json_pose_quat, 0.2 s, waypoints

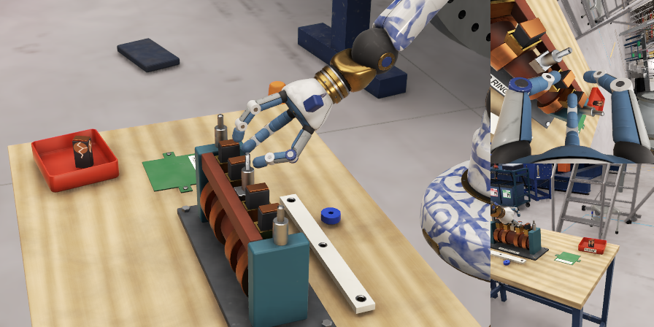R 555 -1 203, 85 3 -53, 29 -86 42, 42, tips 0 -29 147, 25 14 147, -25 14 147. Camera 897 1100 832, -25 -83 -50, -95 30 -1
{"arm": {"position": [0.555, -0.001, 0.203], "rotation": [0.115, 0.840, 0.240, 0.473], "gripper": 0.042, "thumb": [0.000, -0.029, 0.147], "index": [0.025, 0.014, 0.147], "middle": [-0.025, 0.014, 0.147]}}

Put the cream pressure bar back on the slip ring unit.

{"arm": {"position": [0.541, 0.002, 0.215], "rotation": [0.107, 0.843, 0.281, 0.445], "gripper": 0.066, "thumb": [0.000, -0.043, 0.147], "index": [0.037, 0.021, 0.147], "middle": [-0.037, 0.021, 0.147]}}
